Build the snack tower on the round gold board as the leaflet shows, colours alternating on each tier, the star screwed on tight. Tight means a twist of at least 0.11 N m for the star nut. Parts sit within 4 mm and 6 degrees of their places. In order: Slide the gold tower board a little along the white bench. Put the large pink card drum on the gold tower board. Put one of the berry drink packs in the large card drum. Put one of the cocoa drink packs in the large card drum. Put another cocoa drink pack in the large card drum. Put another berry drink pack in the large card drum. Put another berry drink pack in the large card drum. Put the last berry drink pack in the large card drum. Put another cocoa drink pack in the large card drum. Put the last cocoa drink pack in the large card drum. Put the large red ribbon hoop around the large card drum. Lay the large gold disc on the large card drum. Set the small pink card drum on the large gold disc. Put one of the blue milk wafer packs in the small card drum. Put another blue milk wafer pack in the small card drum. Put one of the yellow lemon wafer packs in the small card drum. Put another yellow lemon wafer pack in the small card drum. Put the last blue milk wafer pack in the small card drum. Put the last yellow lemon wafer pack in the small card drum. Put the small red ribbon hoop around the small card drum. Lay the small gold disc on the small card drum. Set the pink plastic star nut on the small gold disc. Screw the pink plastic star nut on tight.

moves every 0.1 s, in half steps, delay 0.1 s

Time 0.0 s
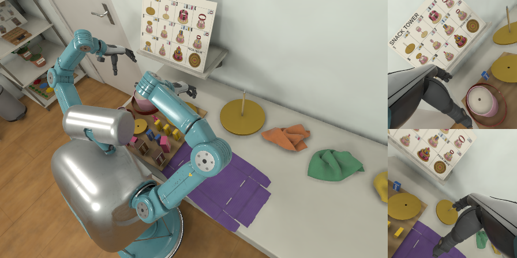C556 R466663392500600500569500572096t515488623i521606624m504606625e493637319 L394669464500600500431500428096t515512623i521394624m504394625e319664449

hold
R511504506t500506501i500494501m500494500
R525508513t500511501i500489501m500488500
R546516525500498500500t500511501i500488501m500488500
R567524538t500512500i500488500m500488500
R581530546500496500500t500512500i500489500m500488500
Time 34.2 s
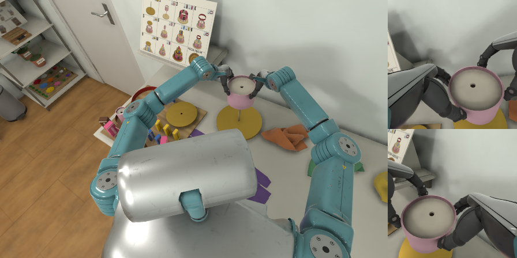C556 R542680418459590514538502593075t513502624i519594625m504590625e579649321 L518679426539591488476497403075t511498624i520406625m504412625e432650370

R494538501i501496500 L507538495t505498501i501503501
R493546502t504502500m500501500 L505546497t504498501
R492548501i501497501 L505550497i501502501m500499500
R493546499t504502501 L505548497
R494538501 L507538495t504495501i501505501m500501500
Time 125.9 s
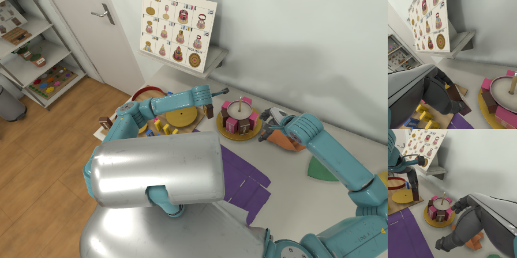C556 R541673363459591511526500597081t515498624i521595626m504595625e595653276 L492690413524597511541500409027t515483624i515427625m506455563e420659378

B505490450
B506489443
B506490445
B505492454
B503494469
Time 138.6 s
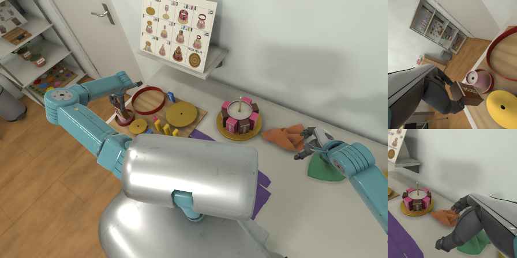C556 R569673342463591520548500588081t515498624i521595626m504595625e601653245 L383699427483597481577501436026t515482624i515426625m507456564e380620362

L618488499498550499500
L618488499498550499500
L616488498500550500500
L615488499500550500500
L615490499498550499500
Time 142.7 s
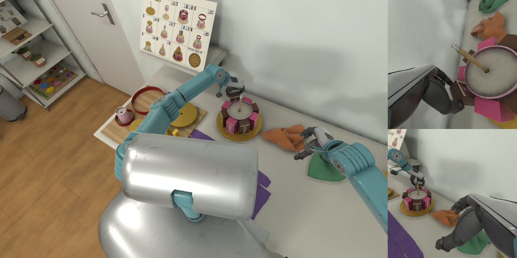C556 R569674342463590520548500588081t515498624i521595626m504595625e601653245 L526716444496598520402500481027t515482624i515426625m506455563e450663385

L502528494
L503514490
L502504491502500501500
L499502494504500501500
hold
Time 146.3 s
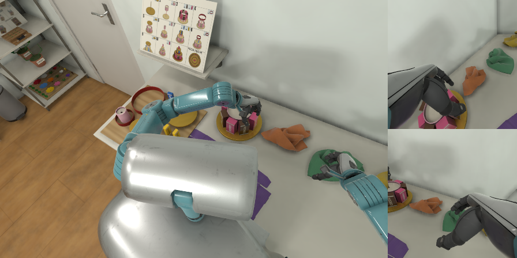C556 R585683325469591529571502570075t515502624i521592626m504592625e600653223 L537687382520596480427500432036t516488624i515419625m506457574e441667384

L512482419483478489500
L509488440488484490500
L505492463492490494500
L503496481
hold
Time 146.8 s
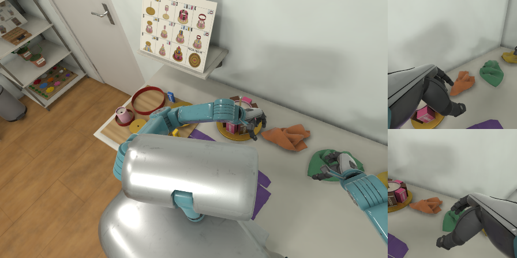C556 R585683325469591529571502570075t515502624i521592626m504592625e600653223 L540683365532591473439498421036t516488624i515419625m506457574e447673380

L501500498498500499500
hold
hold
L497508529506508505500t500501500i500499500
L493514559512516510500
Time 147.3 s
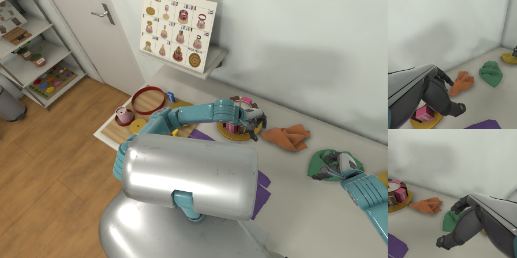C556 R585683325469591529571502570075t515502624i521592626m504592625e600653223 L540683365532591473438498422036t516488624i515419625m506457574e447674380

L488518584517522514500
L485522597518526515500
L484524604520528517500
L486524605522528518500
L486524605523528516500
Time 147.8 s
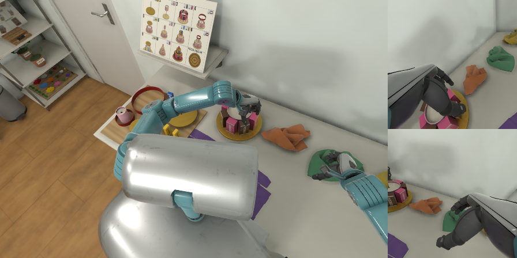C556 R585683325469591529571502570075t515502624i521592626m504592625e600653223 L535689390513598483422500437037t515489624i515418625m506457574e441667384

L486524605521528515500
L483524605524528512500
L483524602526528509500
L483526602528528510500
L484528601528530510500
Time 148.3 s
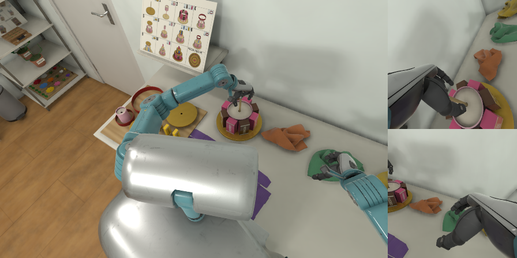C556 R585683325469591529571502570075t515502624i521592626m504592625e600653223 L530696418499600503409500459037t516489624i515418625m506457574e441662387

L485526597529532509500
L484528588529530509500
L487544569521520507500
L492562550510510503500
L495560527
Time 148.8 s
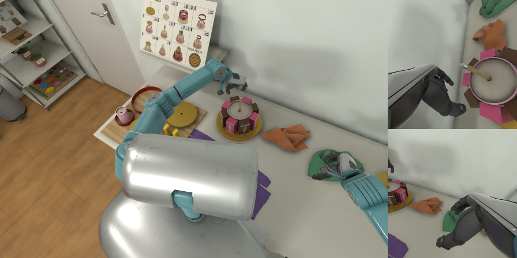C556 R585683325469591529571502570075t515502624i521592626m504592625e600653223 L526706441495597524402499481037t516489624i515418625m506457574e446660387

L498544509
L500522500
L500508500
hold
hold
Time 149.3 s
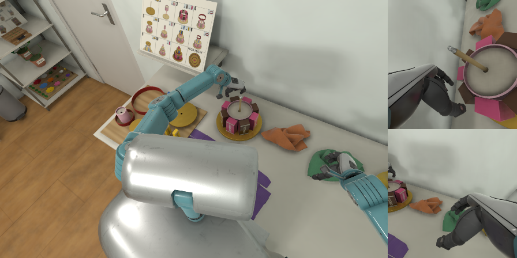C556 R585683325469591529571502570075t515502624i521592626m504592625e600653223 L526714444495597525402499482037t516489624i515418625m506457574e448663386

hold
L497512500501500498500
L497524500
L497528500
L500526500500502500500
L500524500
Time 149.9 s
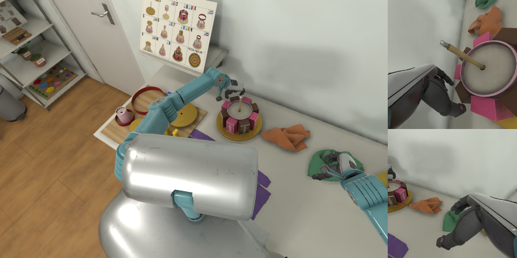C556 R585683325469591529571502570075t515502624i521592626m504592625e600653223 L526717444495597526402500482037t516489624i515418625m506457574e448665385

L500520500
hold
hold
hold
hold
hold
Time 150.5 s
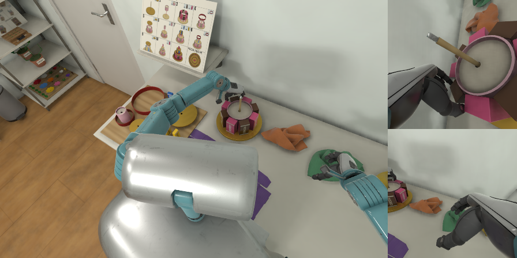C556 R585683325469591529571502570075t515502624i521592626m504592625e600653223 L526721444496597526401500483037t516489624i515418625m506457574e450666384

L499500502
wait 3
Lt500495500i500505500
hold
Lt500495500i500505500
Lt500496500i500505500
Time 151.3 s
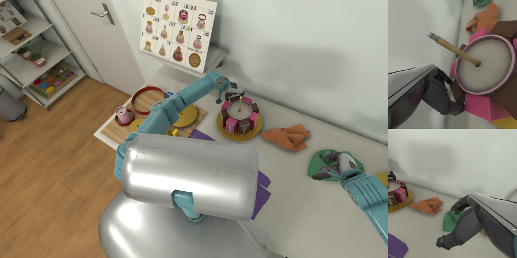C556 R585683325469591529571502570075t515502624i521592626m504592625e600653223 L525721444496597526401500483032t516486624i515421625m506457574e449666384

Lt500496500i500499500
Lt500501500i500499500
Lt500495499i501507499m500500499
Lt500487498i501516498m500500497
Lt501481496i502521496
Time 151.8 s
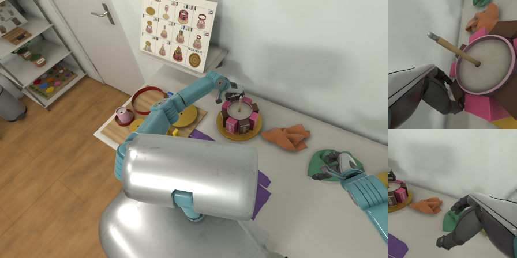C556 R585683325469591529571502570075t515502624i521592626m504592625e600653223 L525721444496597526401500483027t516482624i515424625m506457573e449666384

Li502519496m500500497
L500496500t501480496i502520496m500500497
L500492500m500500497
L500490500m500500497
L500492500m500500497
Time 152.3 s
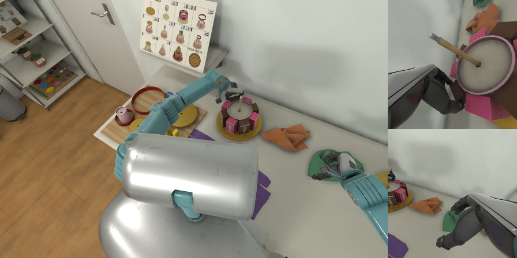C556 R585683325469591529571502570075t515502624i521592626m504592625e600653223 L525721444495597526401500483026t516482624i515426625m507456568e449666384

hold
Lm500500497
hold
hold
L502500504493498499500m500499498
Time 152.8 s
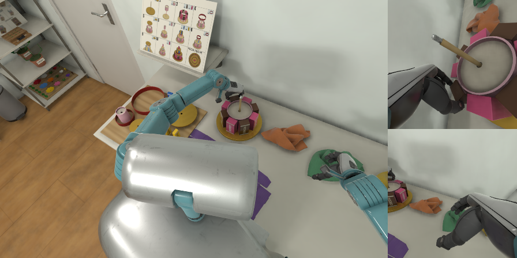C556 R585683325469591529571502570075t515502624i521592626m504592625e600653223 L525720444495597526401500483026t516482624i515426625m507456564e449665384

L503500505488498498500
L504502501492500501500
L504504493
L502504491
L499504494503500500500e490498502
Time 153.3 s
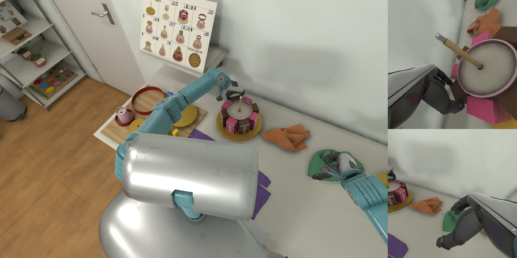C556 R585683325469591529571502570075t515502624i521592626m504592625e600653223 L526721444495598520402499482027t515482624i515426625m507455563e453664384

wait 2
L500500500
hold
Lt501485497i502515497
Lt500495499i500505499
Lt500501500i500499500
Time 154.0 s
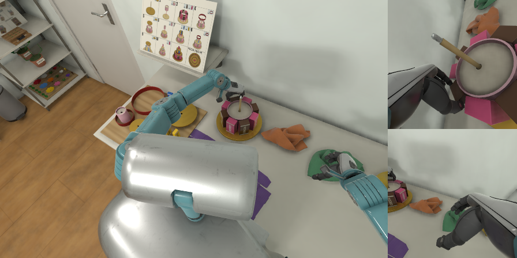C556 R585683325469591529571502570075t515502624i521592626m504592625e600653223 L526721443495598521402499483027t515482624i515425625m507455563e451664385

Lt500501500i500499500
Lt500502500i500498500
Lt500502500i500498500
Lt500504500i500495500m500500502
Li500496500m500501506
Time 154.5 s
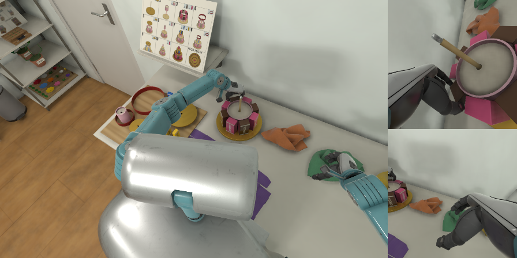C556 R585683325469591529571502570075t515502624i521592626m504592625e600653223 L526721443496598521402499483031t515485624i514423625m507455563e451664385

Lt500502500
Lm500500506
L500498500m500500506
L500488500
R501500498502500501500 L499474502m500500503
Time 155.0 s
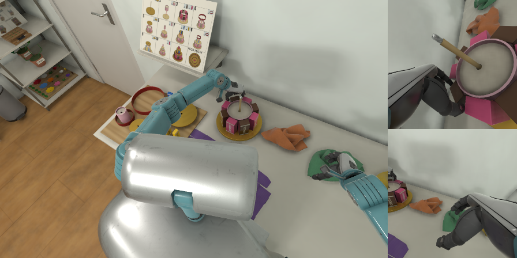C556 R585683325469591529571502570075t515502624i521592626m504592625e600653223 L526721443495598521402499483035t515488624i514419625m507456571e451664385

L499458502498498499500
L500444500497496500500
L503426490494494501500
L505414475491490498500
R500500500 L508428447485482496500
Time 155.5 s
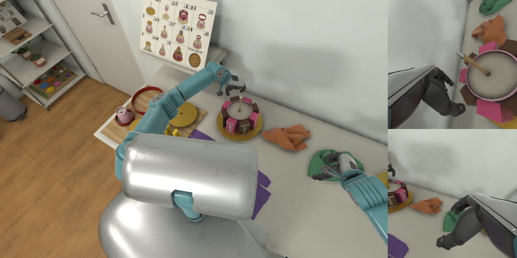C556 R585683325469590529571502570075t515502624i521592626m504592625e600653223 L526708443495598519402499480036t515488624i514419625m507456574e449660387

L514452421479476493500
L517470405476474491500
L516476399476474491500
L516478396478476492500
L517478398478476492500e491506498
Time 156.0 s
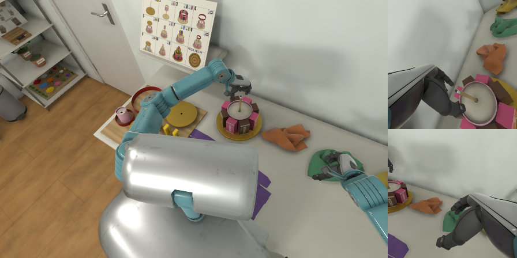C556 R585683325469590529571502570075t515502624i521592626m504592625e600653223 L530695422500600502408501460036t515488624i514419625m507456574e441660387

L517478398479474491500
L516478399479474488500
L515478398479474485500
L515478398479472485500
L516480396479472485500
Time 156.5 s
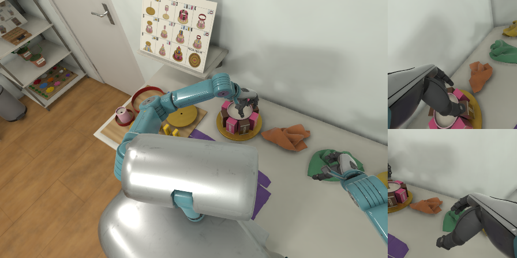C556 R585683325469590529571502570075t515502624i521592626m504592625e600653223 L535689394512598485420501440036t515488624i514419625m507456574e439664386

L516480399480472483500
L514482411482476485500
L512486426485480490500
L508490450489486494500
L504494470494492495500
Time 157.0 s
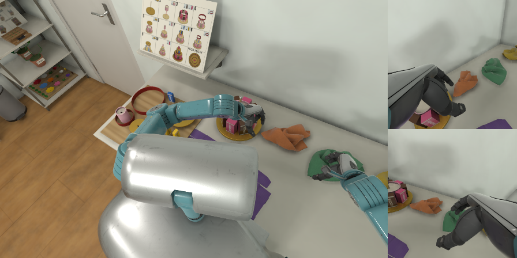C556 R585683325469590529571502570075t515502624i521592626m504592625e600653223 L539684369530592474436499423036t515488624i514419625m507456574e446671382

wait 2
L500500500
hold
Li501500500
Lt500502501i501497501m499500505
Lt500510501i503488501m499497521
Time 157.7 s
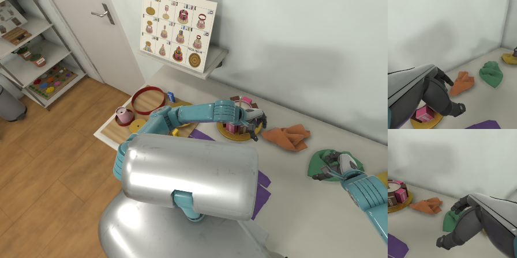C556 R585683325469590529571502570075t515502624i521592626m504592625e600653223 L540683364533591473439498421036t515488624i515419625m507456574e447672381

Lt500518500i504484500m498475542
Lt501520498i505481498m498452543
Lt501515498i504487498m499443528
Lm500466509
Lm500481500
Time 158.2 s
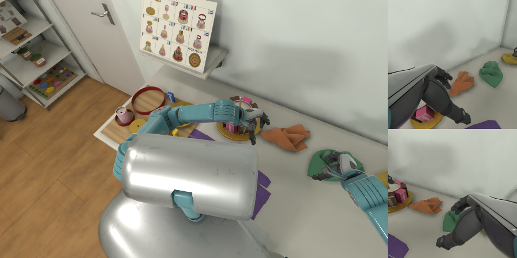C556 R585683325469590529571502570075t515502624i521592626m504592625e600653223 L540683365533591473439498421090t515509624i520396625m504413625e447672381

hold
hold
B500501501
B499507506
B498519516
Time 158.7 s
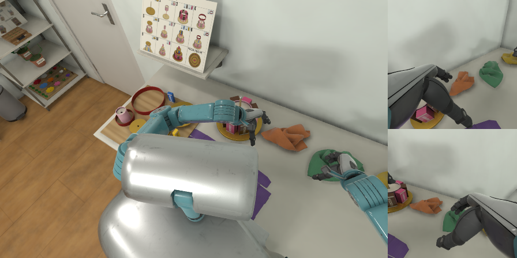C556 R585683325469590529571502570075t515502624i521592626m504592625e600653223 L540683365533591473439498421096t516512623i521395624m504394625e447672381

B496532526
B495544535
B494552542
B493557547
B492559549
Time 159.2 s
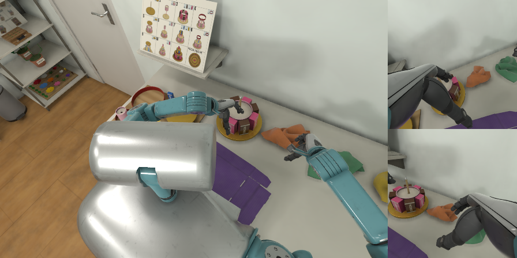C556 R561683347466590526563502578075t515502624i521592626m504592625e588653248 L513683382535591477448498414096t516512623i521395624m504394625e419672388

B492558548
B492553544
B494545537
B496535529
B497523520
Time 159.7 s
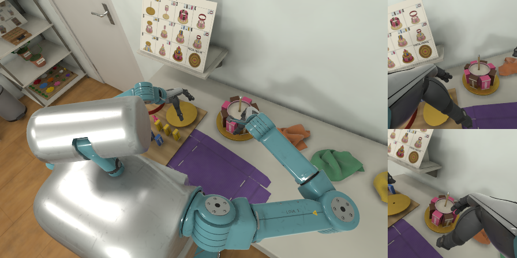C556 R519683378462591519548502587075t515502624i521592626m504592625e563653284 L465683403539590483464498407096t516512623i521395624m504394625e372672392

B499511509
B502507506
B506514513
B509527524
B513540534
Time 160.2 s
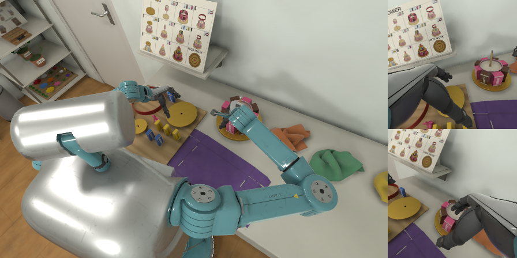C556 R507683386460590517544502590075t515502624i521592626m504592625e555653296 L452683408539591486469498405096t516512623i521395624m504394625e358672393

B516550542
B517555547
B517557549
B517557549
B516553546
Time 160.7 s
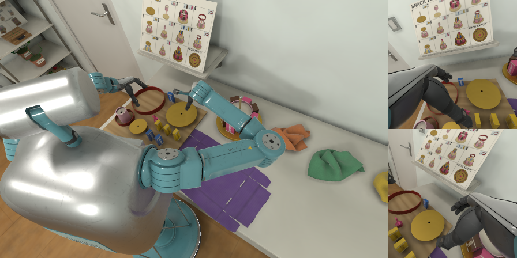C556 R468683416458590510528502596075t515502624i521592626m504592625e530653335 L409683430542591492485498401096t516512623i521395624m504394625e320672399

B514545540
B511536531
B508525522
B504512511
hold
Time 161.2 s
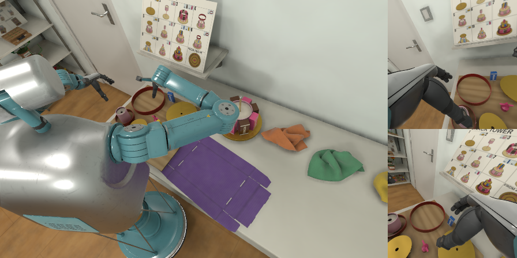C556 R430683437458591504515502599075t515502624i521592626m504592625e504653365 L370683441543590498499498400096t516512623i521395624m504394625e287672398

hold
hold
hold
hold
hold
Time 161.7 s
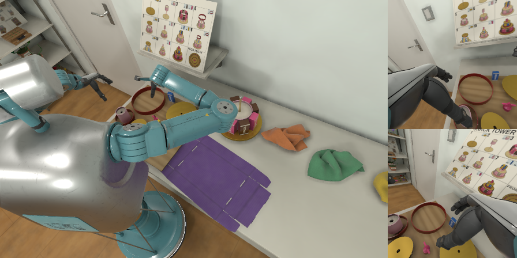C556 R429683437458590504514502599075t515502624i521592626m504592625e504653365 L370683441542591498499498400096t516512623i521395624m504394625e286672398

R502504501 L502504501m500501500
R500522516 L502522517t499494501i500506501m500507500
R500542534 L503544534t499489501i500511501m500512500
R501564552 L508564550t500492501i500512500m500512500
R501578561 L507578560t500494500i500504500m500506500
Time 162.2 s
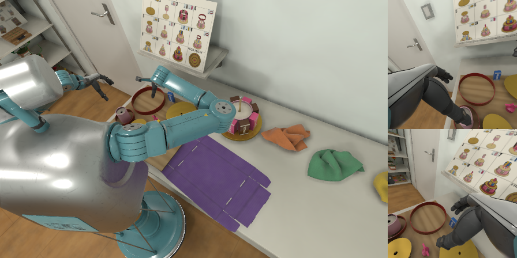C556 R429688440457590504514502599075t515502624i521592626m504592625e502655366 L370687445542591498499498400091t515506624i521401626m504401625e286674397

R502584564 L508584566t500499500m500501500
R500584565501502498500 L508586566t500493501i500503501m500502501
R502584567 L508586566501502498500t500498500i500502500m500501500
R502584567 L506586565t500494500i500503500m500502500
R501580561501502498500e455524535 L506582562t500488500i500506500m500505499e536508509
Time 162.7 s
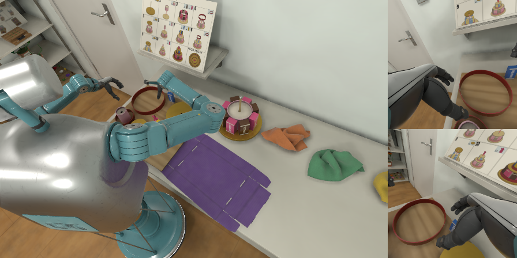C556 R429707455458591504514502599075t515502624i521592626m504592625e493666374 L372707460542591497499498400077t515499625i521408626m504408625e292679396

R501574552 L507576555t500501500i500499500m500499500e538504511
R502558535 L505560535i500498500m500499501
R500542516 L503544515m500498500
R499522504 L500522503
L500508500
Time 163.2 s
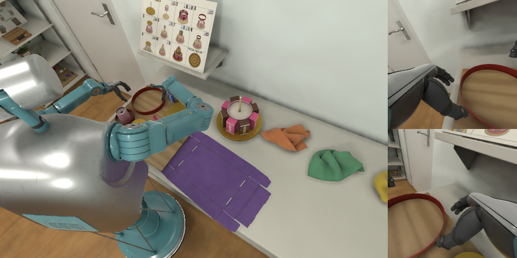C556 R430727468458591504515502599075t515502624i521592626m504592625e483671380 L373727473543590497498498400074t515497625i521409626m504409626e301681398

hold
hold
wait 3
L503500500
hold
hold
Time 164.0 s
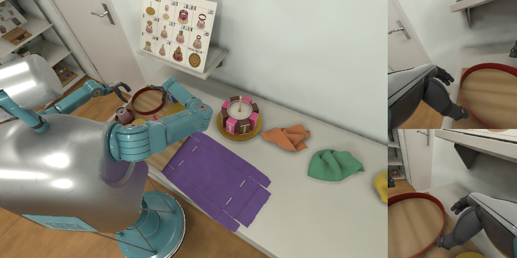C556 R430728469458591505515502599075t515502624i521592626m504592625e483672380 L373728473543590498498498400075t515498625i521408626m504409625e301682397

hold
R498518499 L503516500
R497534500 L504532501
R497540500498500499500 L506540499497500500500
R497536500 L503534500
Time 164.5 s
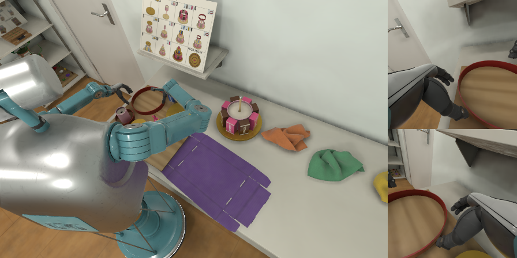C556 R429732469458591505515502599075t515502624i521592626m504592625e482673380 L374733473543590497498498400075t515498625i521408626m504409625e302683397

R496532499 L503532500500500500500
R496528499 L504528498
R492516501 L510516498
R486504501 L514506499
R485500503 L516500500
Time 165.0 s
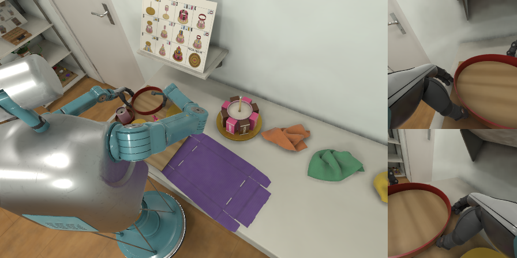C556 R428739469459591504515502599075t515502624i521592626m504592625e478676380 L376739473543590497498497400075t515498625i521408626m504409625e306685396

R486500501 L514500499
R489500501i501499500 L511498499
hold
Rt503500500 L508500499t503499500
R492500501t504500500 Lt504499500
R492498501i502499500 L507498498t505499500i502500499
R492486501t505500500 L507486498
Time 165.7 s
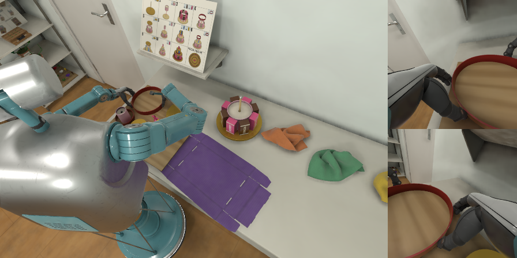C556 R426739469459591504516502599076t513501624i520592625m504592625e477677381 L377739473542591497499497400075t512498624i520408626m504409625e308685396

R490468500 L507468498t506500500
R488444495t506501501i502499500 L505442494
R485426487 L501424486t506500500e470482509
R475416471500498503500t507501501 L490416468t507500501i502501501
R462416455e530476491 L480416452
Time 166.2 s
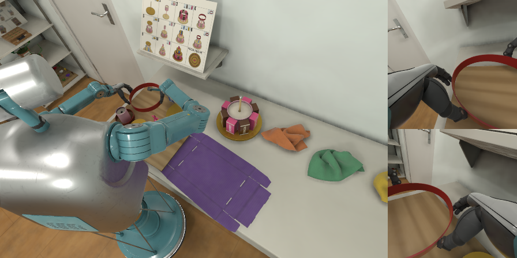C556 R426729468460591505516502599076t513502624i521592625m504592625e480674380 L377729472542591497499497400075t513498624i521408625m504409625e303683397

R457418446 L473418441498500499500i502501501
R453418443499498502500t507501500 L473418439t507499500
R453420443499496502500 L473418439498500499500t508499500
R453418443t508501500 L473420439
R455418442 L473420439498500499500t508500500
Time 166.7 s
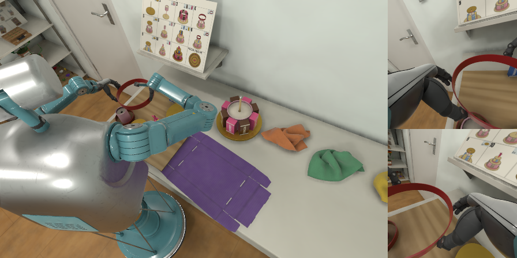C556 R417707455459591504515502599075t514502624i521592625m504592625e487668378 L368707458542591498500498400075t514498624i521408625m504409625e288679394

R455420442i502498501 L473420439i502502500e459470497
R457424446t509501501e496478520 L476422441t509500500
R460432451e495476522 L478430448
R468448463500496503500 L486450460
R476466475i502498500 L495468472
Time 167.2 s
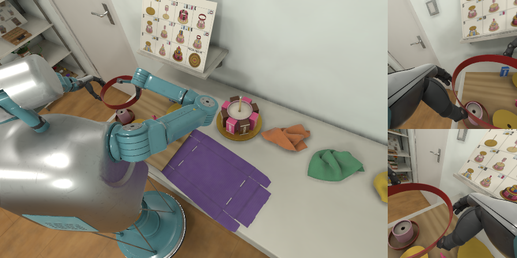C556 R409689442459591504514502599076t514501624i521592626m504592625e488663381 L360689445542591498500498400075t514498624i521408625m504409625e277672392

R482480485t504503500i500498500m500499500 L501480483498500499500t509499501
R485488490t502508500i500496500m500497500 L503488490
R487494494t502514501i500492501m500495500 L505494494t510499501i502502501
Rt503511501m500497500 L507498495
Rt504506500i501493500m500499500
